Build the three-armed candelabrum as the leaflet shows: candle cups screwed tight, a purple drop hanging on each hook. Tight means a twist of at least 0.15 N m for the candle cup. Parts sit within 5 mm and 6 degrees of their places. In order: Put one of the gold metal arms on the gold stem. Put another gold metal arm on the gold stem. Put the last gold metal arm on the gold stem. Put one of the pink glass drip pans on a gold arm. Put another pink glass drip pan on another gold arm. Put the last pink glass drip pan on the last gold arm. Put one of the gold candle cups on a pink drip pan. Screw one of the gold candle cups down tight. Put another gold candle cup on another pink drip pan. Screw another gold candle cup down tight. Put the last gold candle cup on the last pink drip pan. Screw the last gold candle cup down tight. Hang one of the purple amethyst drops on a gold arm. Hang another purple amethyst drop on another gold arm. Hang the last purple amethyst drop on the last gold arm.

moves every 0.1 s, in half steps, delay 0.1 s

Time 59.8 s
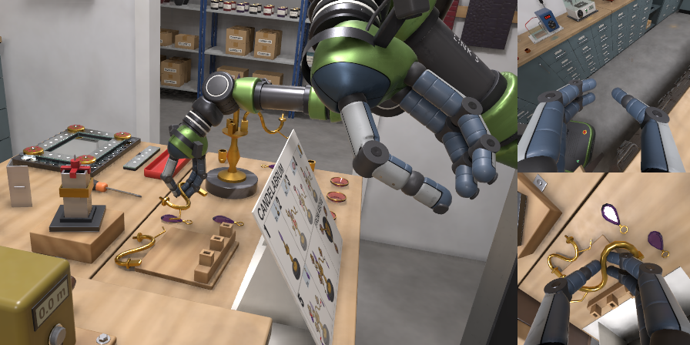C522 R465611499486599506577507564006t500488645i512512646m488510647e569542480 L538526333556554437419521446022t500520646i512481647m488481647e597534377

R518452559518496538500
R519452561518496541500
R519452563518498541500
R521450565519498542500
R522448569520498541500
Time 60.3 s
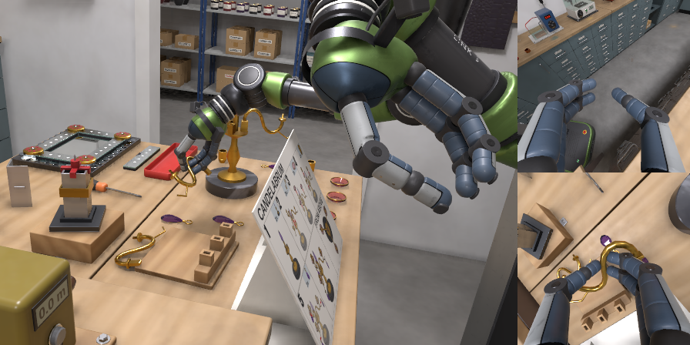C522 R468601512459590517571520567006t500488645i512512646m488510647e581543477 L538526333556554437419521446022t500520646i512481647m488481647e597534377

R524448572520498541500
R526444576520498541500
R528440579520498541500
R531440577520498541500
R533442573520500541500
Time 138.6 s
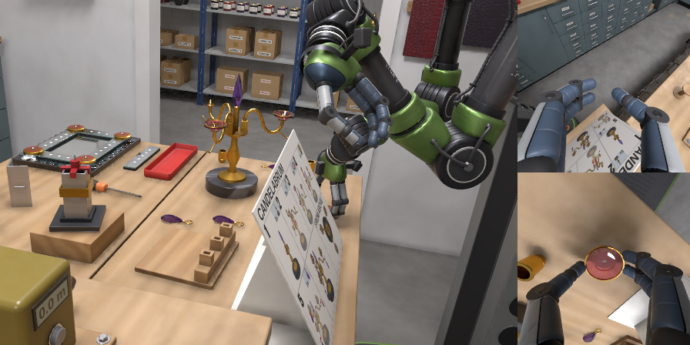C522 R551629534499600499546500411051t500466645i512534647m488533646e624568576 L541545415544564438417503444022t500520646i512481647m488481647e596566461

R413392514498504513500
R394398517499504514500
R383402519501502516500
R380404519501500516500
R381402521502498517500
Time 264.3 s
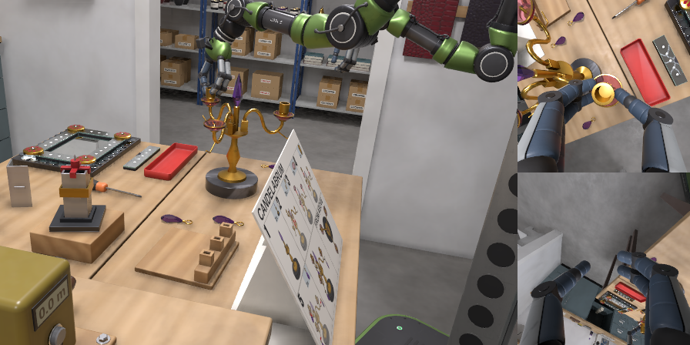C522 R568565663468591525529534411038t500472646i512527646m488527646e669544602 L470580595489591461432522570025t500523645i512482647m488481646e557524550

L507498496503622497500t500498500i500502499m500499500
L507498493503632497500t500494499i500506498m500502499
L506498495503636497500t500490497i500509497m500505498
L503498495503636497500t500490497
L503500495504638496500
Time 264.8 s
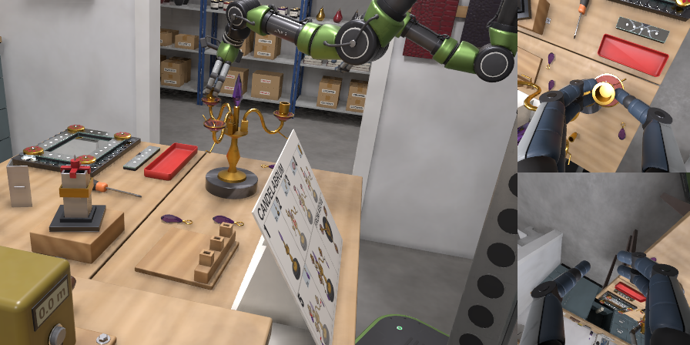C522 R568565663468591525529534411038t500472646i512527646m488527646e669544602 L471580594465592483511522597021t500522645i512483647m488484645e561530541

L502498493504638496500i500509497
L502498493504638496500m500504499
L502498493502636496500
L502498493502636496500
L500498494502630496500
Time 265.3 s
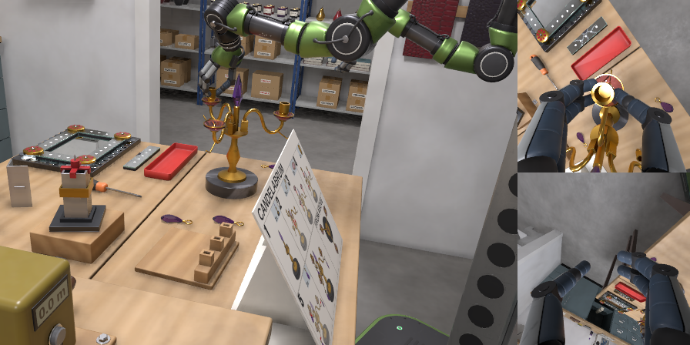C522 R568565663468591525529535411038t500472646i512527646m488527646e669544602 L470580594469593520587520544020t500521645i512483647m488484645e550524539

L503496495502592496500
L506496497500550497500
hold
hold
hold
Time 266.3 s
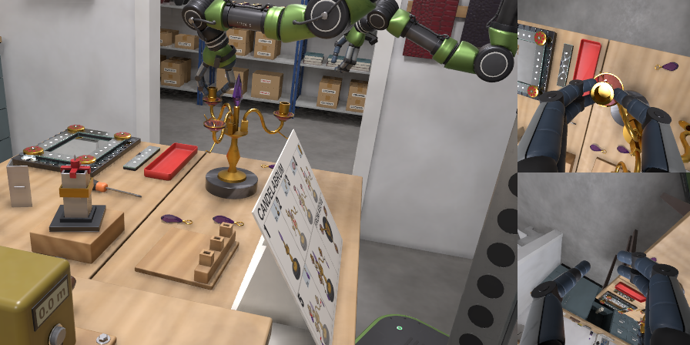C522 R568565663468591525529534411038t500472646i512527646m488527646e669544602 L471580594483593533598517501021t500521645i512482647m488484646e543518541

L507498505497376503500t500503500i500497500m500497500
L508496506500366503500
L507496507501364504500
L504498507500362506500i500497500m500497500
L502498509498362504500m500497500
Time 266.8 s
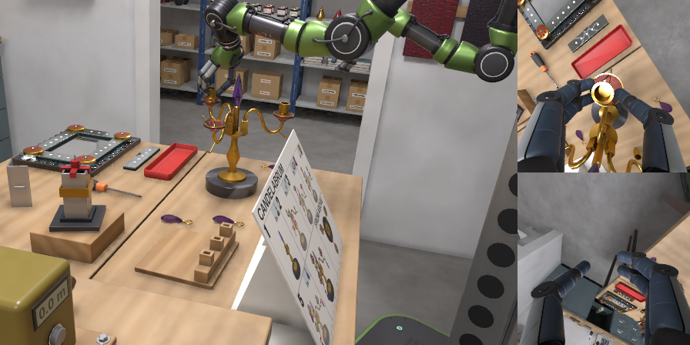C522 R568565663468591525529535411038t500472646i512527646m488527646e669544602 L471580594464593505562520576027t500524645i512479647m488481646e558529539

L500498508498362504500m500497501
L498496507500362506500m500497501
L497498505500362506500
L497496505498364507500m500499500
L496496504498370507500
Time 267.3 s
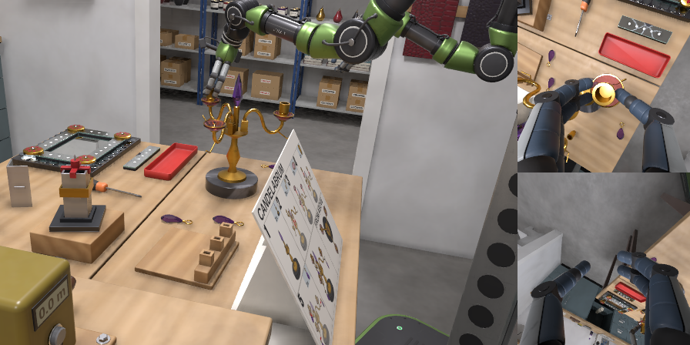C522 R568565663468591525529534411038t500472646i512527646m488527646e669544602 L470580594476592470469522592031t500524645i512476647m488477647e560527547

L497496503500408506500
L499496501500450503500
hold
hold
hold
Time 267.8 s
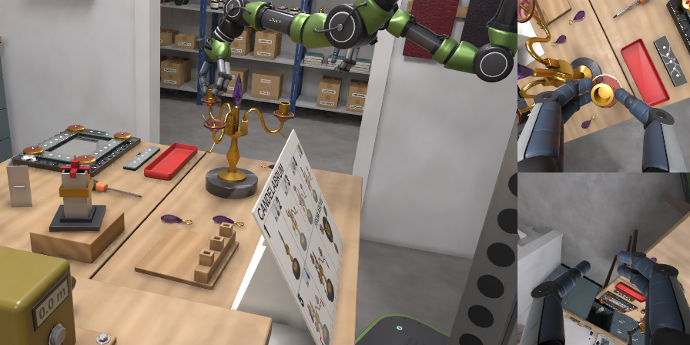C522 R568565663468591525529534411038t500472646i512527646m488527646e669544602 L470580595492591460428522565031t500524645i512476647m488477646e556522552

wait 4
L501498499
hold
hold
Lt500496500i500506499m500505500
L501498499500502500500
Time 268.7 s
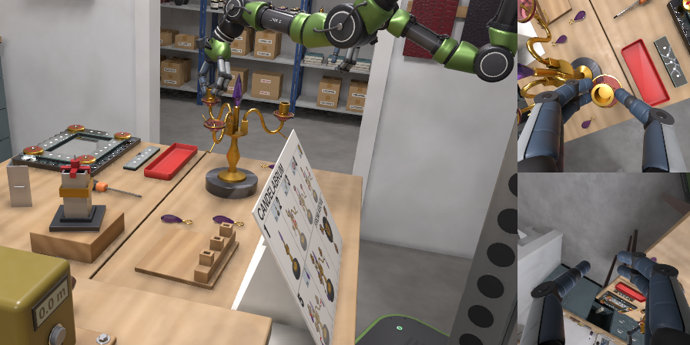C522 R568565663468591525529534411038t500472646i512527646m488527646e669544602 L470580595492591460428522566031t500524645i512476647m488477646e556522552

L501498499500508500500i500506500
L504498499500520500500t500501500i500501500m500501500
L506498497501556499500t500498499i500501499m500501499
L507498496501594499500t500496499i500503499m500503499
L509500495503622497500i500503499m500502499
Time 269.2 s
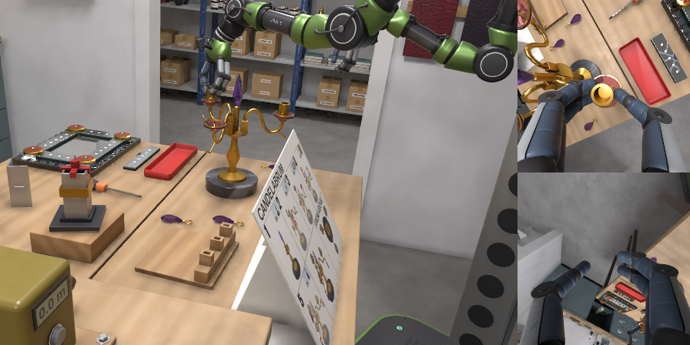C522 R568565663468591525529534411038t500472646i512527646m488527646e669544602 L470580595485592463441522578024t500522645i512481646m488481646e558526549

L509498495503632497500m500502499
L507500493503636497500t500495498i500502499m500503499
L506500492503636497500t500493498i500503499m500503499
L506500492503638497500m500504499
L505500490504638496500t500492498i500504499m500505499
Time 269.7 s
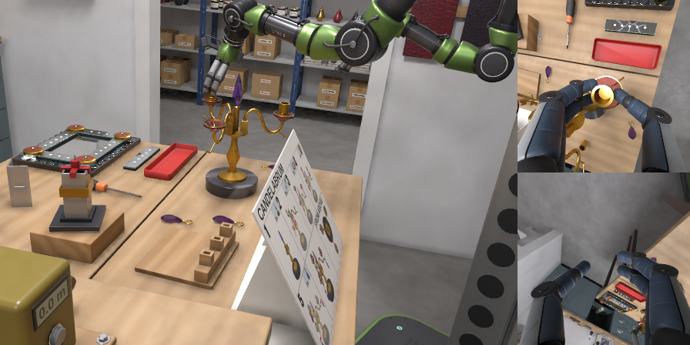C522 R568565663468591525529534411038t500472646i512527646m488527646e669544602 L470580595463592490529522593021t500521645i512483646m488482646e560530540

L505500490503638495500
L502500490503636495500t500492498i500506499m500506499
L502500490500636494500i500506498
L502498490500630494500i500507498m500507498
L503498492500592494500
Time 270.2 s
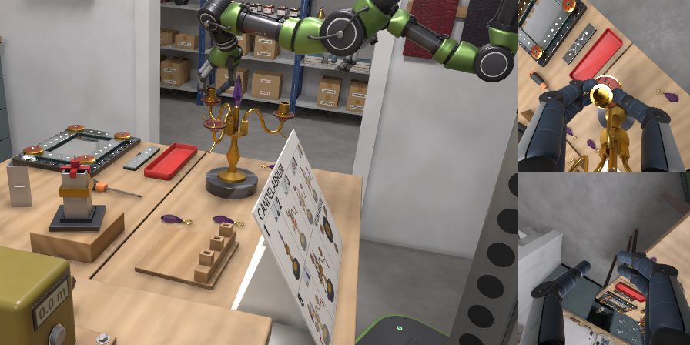C522 R568565663468591525529534411038t500472646i512527646m488527646e669544602 L470580594474593527594519526020t500520645i512483646m488482646e546520540

L506498495500550497500
hold
hold
hold
hold
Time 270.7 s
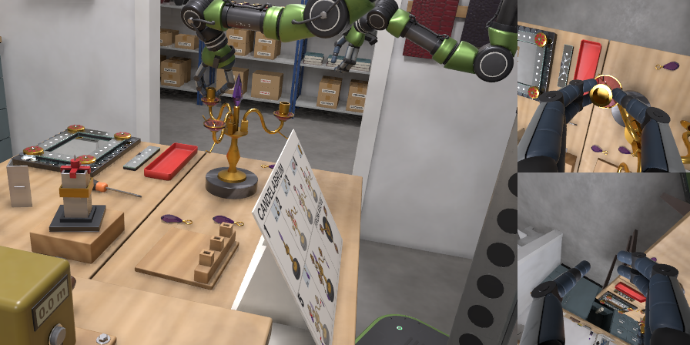C522 R568565663468591525529534411038t500472646i512527646m488527646e669544602 L470580594485593534598518496020t500519645i512482646m488482646e541516542

L503498497500500500500
hold
hold
hold
L504498499500500500500
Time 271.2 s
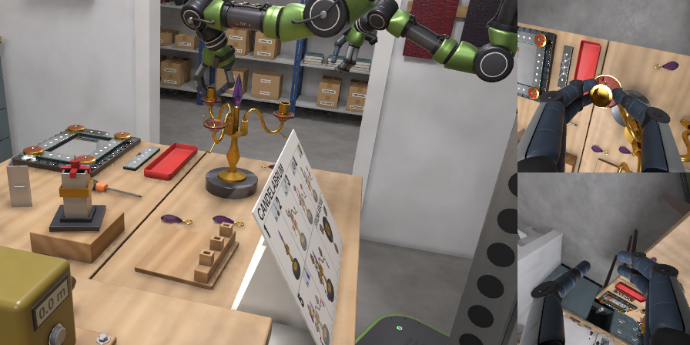C522 R568565663468591525529534411038t500472646i512527646m488527646e669544602 L470579594486593534598517495020t500519645i512483646m488482646e541516542

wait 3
L503498497499492501500t500494498i500506498
L503500497499478501500t500498499i500503499m500503499
L504500499499442501500t500501500i500499500m500499500
L507500502497404503500t500502500i500498500m500498500
L508500503497376503500t500503500i500497500m500497500
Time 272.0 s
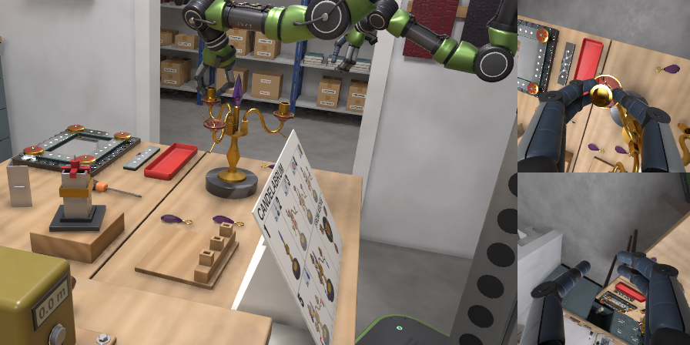C522 R568565663468591525529534411038t500472646i512527646m488527646e669544602 L470580594479593530598518512022t500520645i512481646m488480646e546520540

L508498506497364503500t500503500
L507496507500360503500t500501500i500498500
L504496510501360504500
L502496509501360504500m500499500
L500496508500362506500i500499500
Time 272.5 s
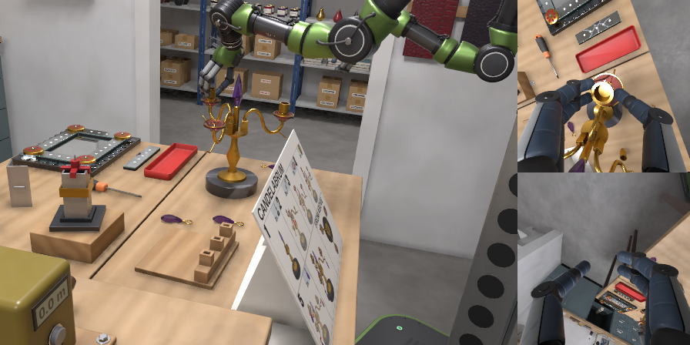C522 R568565663468591525529535411038t500472646i512527646m488527646e669544602 L470580594463593497546521587028t500523645i512478647m488478646e559530540

L498496507500362506500i500499500
L498496507498364507500t500501500
L497498505498364507500
L497498505500370506500
L497496503500406506500
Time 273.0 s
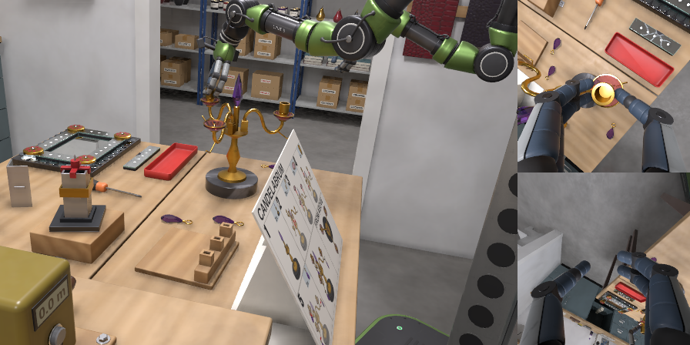C522 R568565663468591525529534411038t500472646i512527646m488527646e669544602 L470580594481592465452523585030t500524645i512477647m488477647e558525549

L500496503t500499500
Lt500500501
Li500499500
Lt500501500
hold
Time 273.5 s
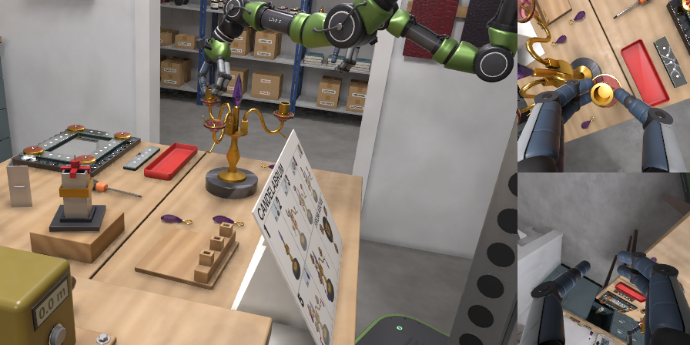C522 R568565663468591525529534411038t500472646i512527646m488527646e669544602 L469580595492591460428522565030t500524646i512477647m488477647e556522552

hold
Lt500496500i500504500m500504500
L501498499500502500500i500505500m500505500
L503498497500508500500i500505500
L503498497500520500500t500496500i500505500m500505500
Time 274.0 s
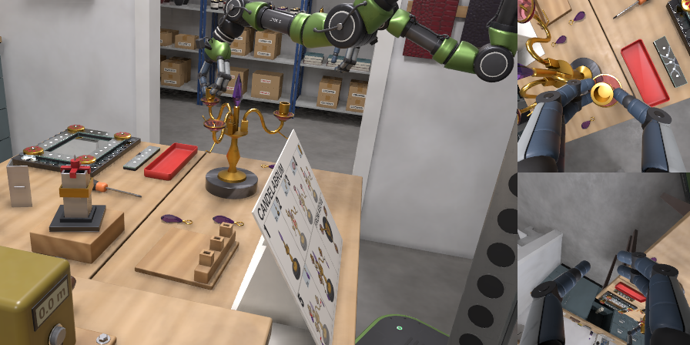C522 R568565663468591525529534411038t500472646i512527646m488527646e669544602 L469580595491591460429522567023t500521645i512480647m488481647e556523552

L506498497501556499500t500498499i500502499m500501499
L507500496503594497500t500494498i500504499m500503499
L509500495503622497500t500491496i500507497m500505497
L509498495503632497500t500491497m500505498
L507498493503636497500t500491497m500506498
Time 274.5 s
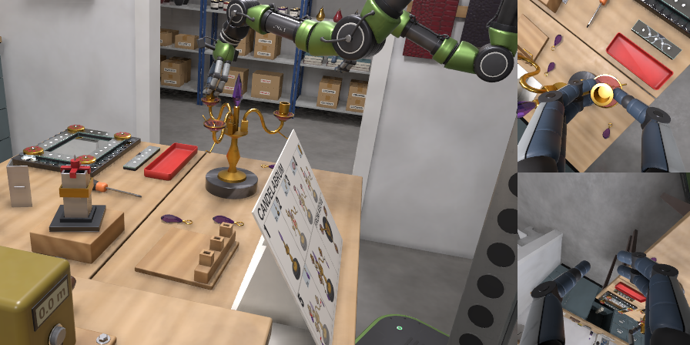C522 R568565663468591525529534411038t500472646i512527646m488527646e669544602 L470580595471592473482522596020t500520645i512482646m488483646e561529544

L507498493503636497500
L506498492504638496500
L503498492503638495500
L503498492503638495500
L500498492502636496500
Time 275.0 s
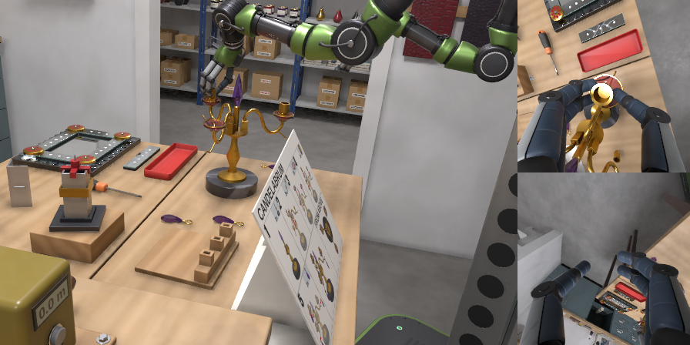C522 R568565663468591525529534411038t500472646i512527646m488527646e669544602 L470580594464593510571520568020t500520645i512482646m488483646e556528539

L500498492502636496500
L502498493502630496500
L503496495502592496500
L506496497502550496500
hold
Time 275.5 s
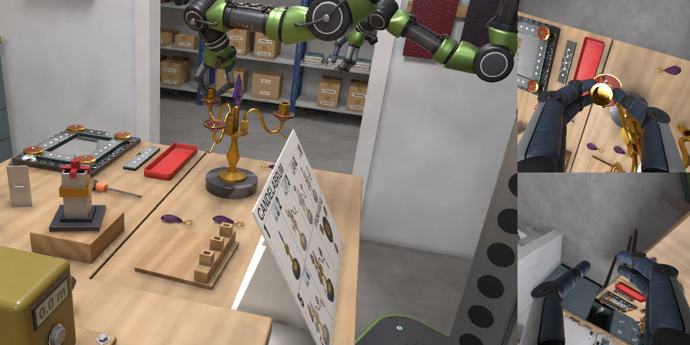C522 R568565663468591525529534411038t500472646i512527646m488527646e669544602 L470580594484593533598517498020t500519644i512481646m488482646e541516542

hold
hold
hold
L501498499499494501500t500495499i500505499m500504499
L501498499499482501500t500499500i500501500m500501500
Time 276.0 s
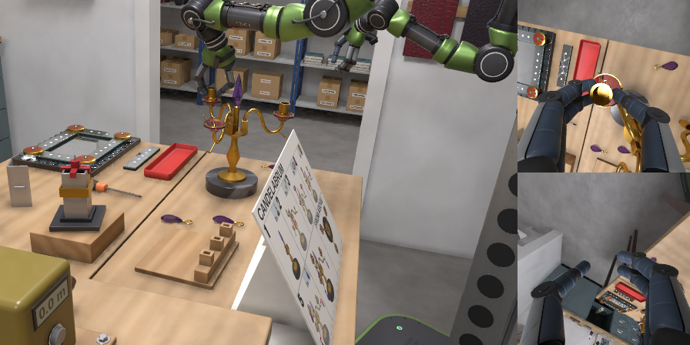C522 R568565663468591525529534411038t500472646i512527646m488527646e669544602 L471580594485593533598517496020t500519645i512481646m488482646e541515542

L503498500499444501500t500501500i500499500m500499500
L505498503498406504500t500502500i500498500m500498500
L508498506498376504500t500503500i500497500m500498500
L510496508498366504500
L507496507500364503500
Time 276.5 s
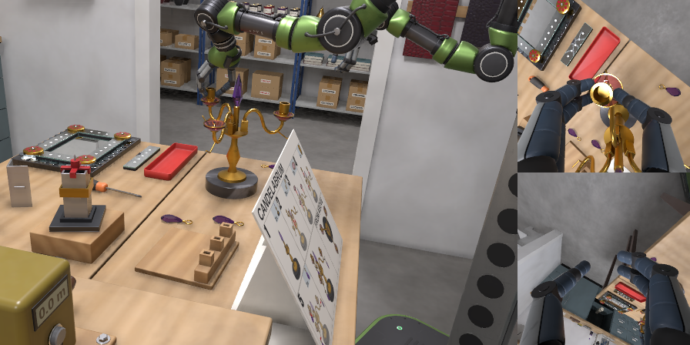C522 R568565662468591525529535411038t500472646i512527646m488527646e669544602 L470580594466593512575520563027t500523645i512478647m488480646e553526539

L504498507500362503500m500498500
L501498507501362504500t500501500i500499500m500498500
L500498508500362506500m500498500
L498498507500364506500t500501500m500498500
L498498504498364504500
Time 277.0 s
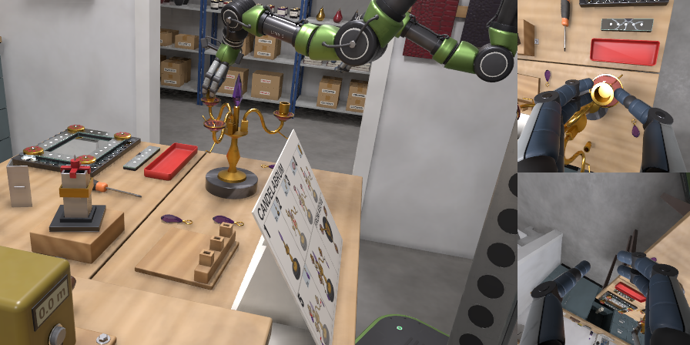C522 R568565663468591525529534411038t500472646i512527646m488527646e669544602 L470580595468592479498522598029t500524645i512477647m488477646e561530542

L497498503498364504500
L496496504497370505500
L496496504497406505500
hold
L501496499500482503500
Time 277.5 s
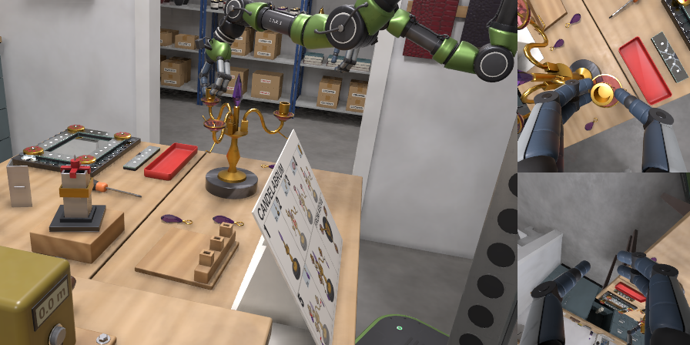C522 R568565663468591525529534411038t500472646i512527646m488527646e669544602 L469580595492591460428522566030t500524645i512477647m488477646e555522552

hold
hold
L503498497t500501501
hold
Lt500497500i500505500m500503500
L501498499500502500500t500494500m500504500
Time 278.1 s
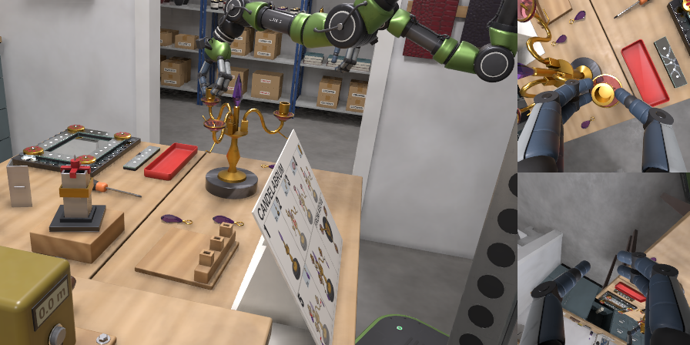C522 R568565663468591525529534411038t500472646i512527646m488527646e669544602 L470580595492591460427522565031t500525646i512477647m488477646e556522552

L501498499500504500500i500505500
L504498499500510500500t500495500i500504500m500504500
L504498499500520500500t500500499i500501500m500504501
L507498496501556499500t500496499i500503499m500501500
L509500495501592499500t500492497i500506498m500503499
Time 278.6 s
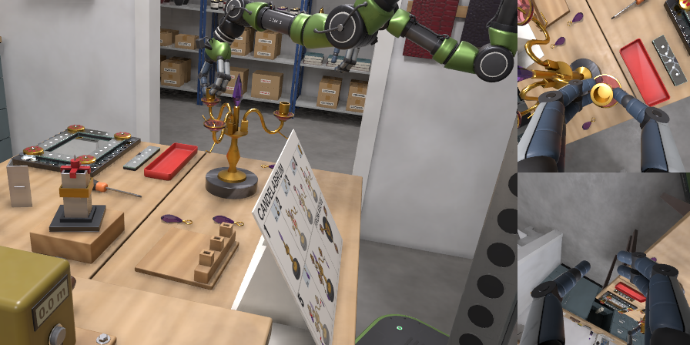C522 R568565663468591525529534411038t500472646i512527646m488527646e669544602 L470580595487591462436522574023t500521646i512481647m488481647e557524551

L509500495503622497500t500490497i500507498m500504498
L509500495503632497500t500489497i500507498m500505498
L507498493503636497500t500489496
L506498492503636497500
L505500490502638496500
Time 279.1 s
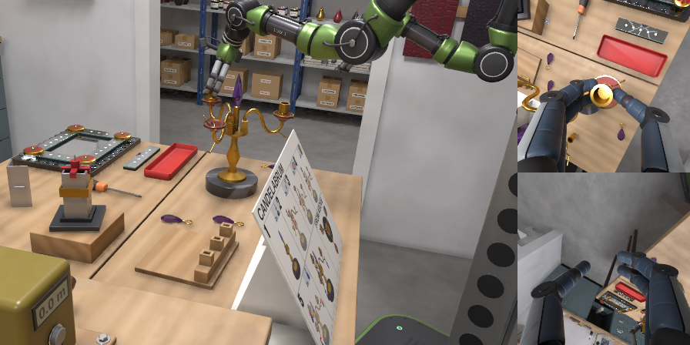C522 R568565663468591525529534411038t500472646i512527646m488527646e669544602 L470580595465592483510522597020t500519645i512483647m488482646e561530541

L505500490502638496500m500506498
L505500490503638495500t500491497
L502500490503638495500
L502500490502638493500
L500498492500630494500
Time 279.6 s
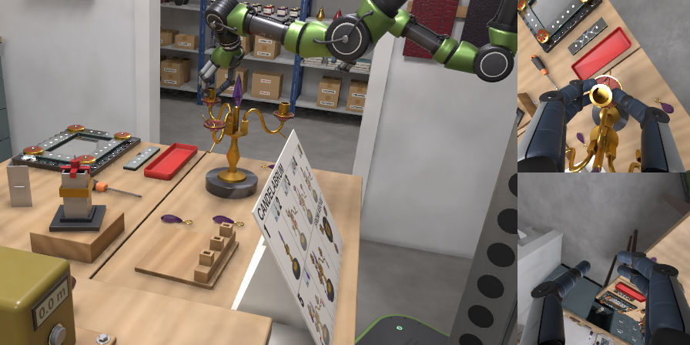C522 R568565663468591525529534411038t500472646i512527646m488527646e669544602 L470580594469593521587520544020t500519645i512482647m488481646e549523539

L505496493500592494500
L504496496500550497500
hold
hold
hold
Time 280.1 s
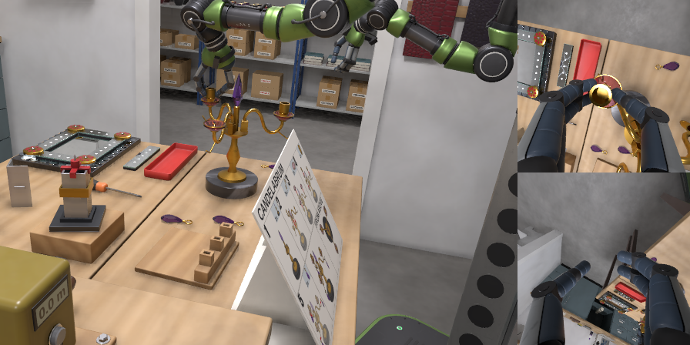C522 R568565663468591525529534411038t500472646i512527646m488527646e669544602 L470580594485593534598517495020t500519645i512482647m488481646e541515542

hold
L504498499500492500500t500495498i500505498m500505498
L504498499500480500500t500499500i500501500m500501500
L506498500499444501500t500501500i500499500m500499500
L505498503497406503500t500503500i500498500m500498500
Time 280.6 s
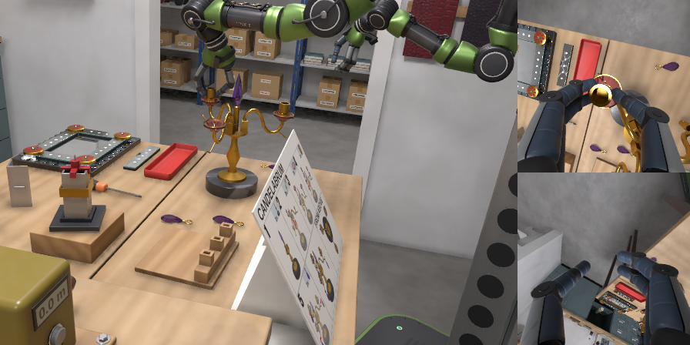C522 R568565663468591525529534411038t500472646i512527646m488527646e669544602 L470580594483593533599517501021t500519645i512481647m488480647e543517541

L507498505498376504500t500504500i500497500m500497500
L508496506498364504500
L507496507500360503500i500498500m500499500
L505496509501362504500t500501500i500498500
L501498510501362504500t500501500
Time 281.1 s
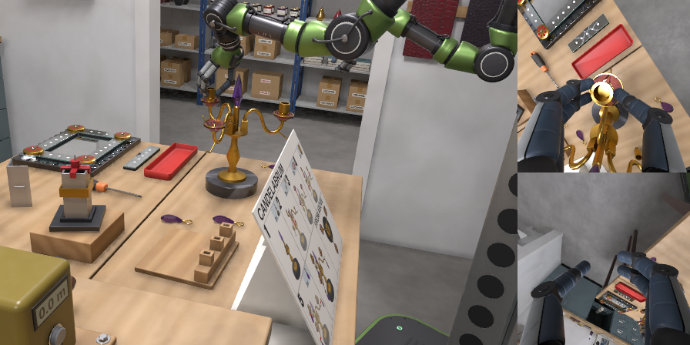C522 R568565662468591525529535411038t500472646i512527646m488527646e669544602 L470580594464593504562520576028t500523645i512478647m488477647e558529539

L500498508500362506500m500499500
L498496507500362506500t500501500
L498496507498364507500
L497496505498364507500
L496496504498370507500
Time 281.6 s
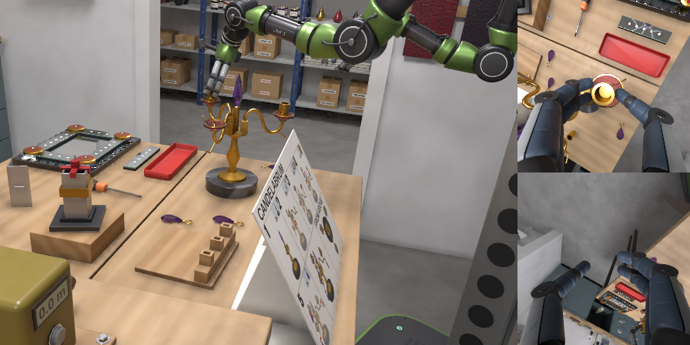C522 R568565663468591525529534411038t500472646i512527646m488527646e669544602 L470580594478592467460523589031t500524645i512477647m488476647e560527547

L496496504500406506500
hold
hold
L503496497
hold
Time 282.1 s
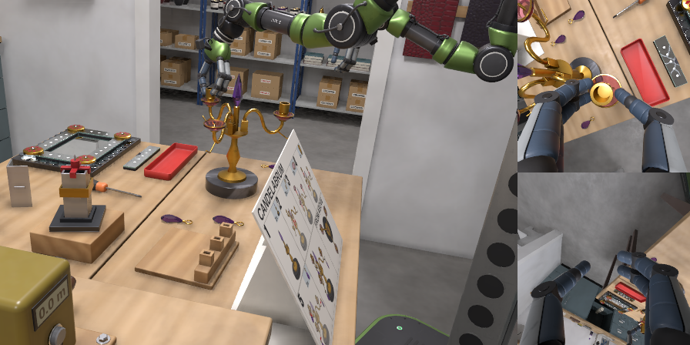C522 R568565663468591525529534411038t500472646i512527646m488527646e669544602 L469580595492592461428522566031t500524645i512477647m488476647e556523552

hold
hold
Lt500497500i500505499m500504500
L501498499500502500500t500496500i500506499m500505500
L503498497500508500500m500505500
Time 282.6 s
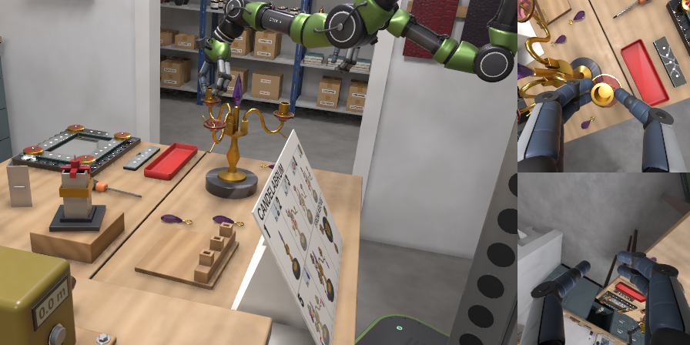C522 R568565663468591525529534411038t500472646i512527646m488527646e669544602 L469580595491591461428521566025t500522645i512480646m488480647e556523552

L504498499500520500500t500496500i500504500m500505500
L506498497500556497500t500499500i500501500m500501500
L509500498500594497500t500496499i500503499m500502499
L509500495503622497500t500494498i500505498m500503498
L509500495503632497500t500493497i500505498m500504498
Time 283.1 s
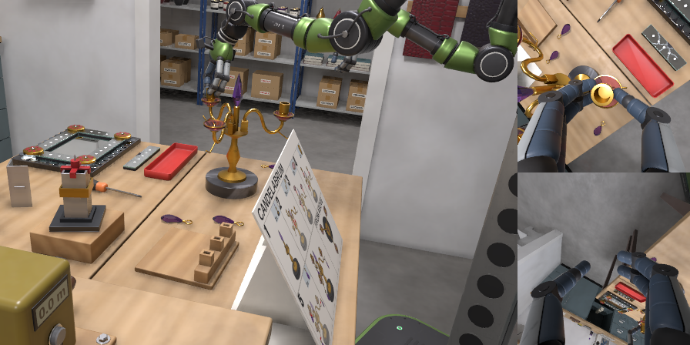C522 R568565663468591525529534411038t500472646i512527646m488527646e669544602 L470580595477592468464522590022t500521645i512482646m488482646e560528546

L507498493503636497500t500492497i500505498m500504498
L506498492503636497500t500492497i500505498m500505499
L506498492504638496500
L503500492503638495500
L503500492503638495500
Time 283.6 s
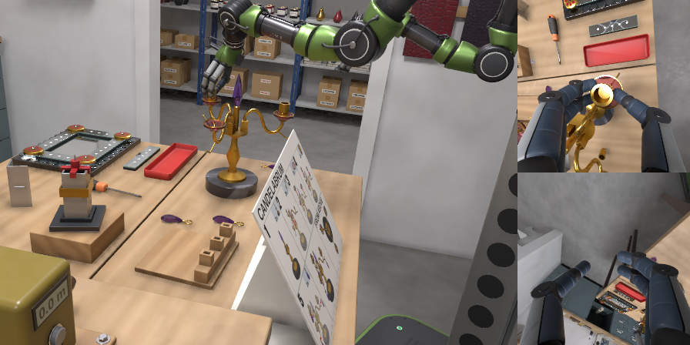C522 R568565663468591525529534411038t500472646i512527646m488527646e669544602 L470580595463593506564521574020t500520644i512482646m488482646e558529539

L502500490502636496500
L500498492502636496500
L500498492502630496500
L503496495502592496500
L504496496502550496500
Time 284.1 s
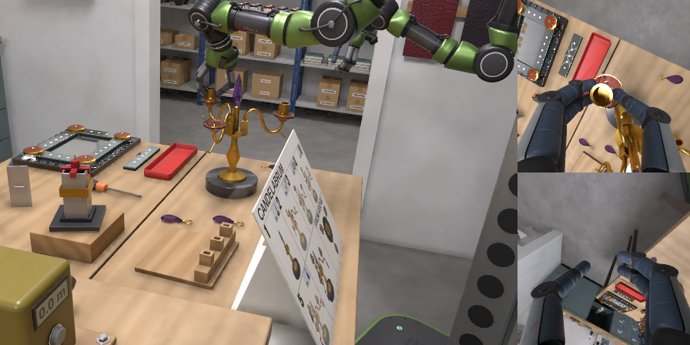C522 R568565663468591525529534411038t500472646i512527646m488527646e669544602 L470580594482593532598518503020t500519644i512482646m488482646e543517541

hold
hold
hold
hold
L504498499499494501500t500496499i500504499m500504499
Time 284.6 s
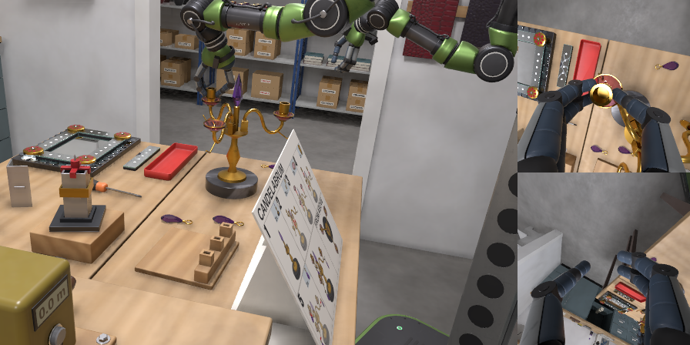C522 R568565663468591525529534411038t500472646i512527646m488527646e669544602 L470580594485593534598517496020t500519644i512482646m488482646e541515542

L504498499499480501500t500499500i500501500m500501500
L506498500499444501500t500501500i500499500m500499500
L505498503499406501500t500502500i500498500m500498500
L507498505498376504500t500503500i500498500m500498500
L507496507498364504500
